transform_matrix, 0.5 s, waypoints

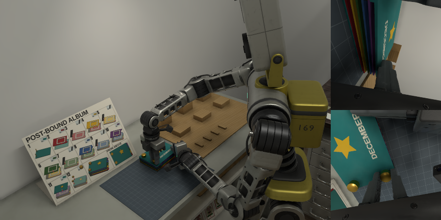R 487 -71 52, 0 0 -100, -80 60 0, 20. L 424 -166 47, 55 -79 -28, 16 -23 96, 0. Base. Camera 134 1005 973, 22 -83 -51, -97 -21 -8
right matrix: -0.605 -0.797 -0.002 0.487 -0.797 0.605 -0.001 -0.071 0.002 0.001 -1.000 0.052; gripper: 0.020
left matrix: 0.821 0.161 0.547 0.424 0.570 -0.231 -0.788 -0.166 -0.001 0.959 -0.282 0.047; gripper: 0.000
base: 0.000 0.000 0.000

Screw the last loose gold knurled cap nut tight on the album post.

right matrix: -0.986 0.169 -0.001 0.487 0.169 0.986 0.001 -0.071 0.001 0.001 -1.000 0.052; gripper: 0.011
left matrix: 0.822 0.166 0.546 0.424 0.570 -0.238 -0.786 -0.165 0.000 0.957 -0.290 0.044
